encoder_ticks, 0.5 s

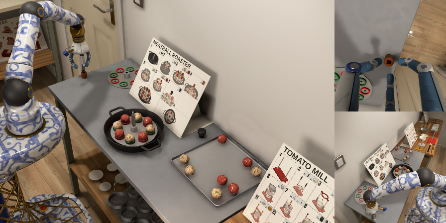R joints -51 47 -19 81 18 55 -49, 482 345 66, -2 1 -100, 25 97 0, 42, tips 0 -29 146, 25 15 146, -25 14 147. Torso joints 515. Base. Camera -270 -1454 1235, 46 64 -61, 81 -58 0
1468,2587,1829,2972,2256,2673,1491,42,0,-29,146,25,15,146,-25,14,147,515,0,0,2048

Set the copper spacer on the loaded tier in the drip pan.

1472,2637,1825,2966,2284,2635,1474,35,0,-25,146,22,13,146,-22,12,146,514,0,0,2048
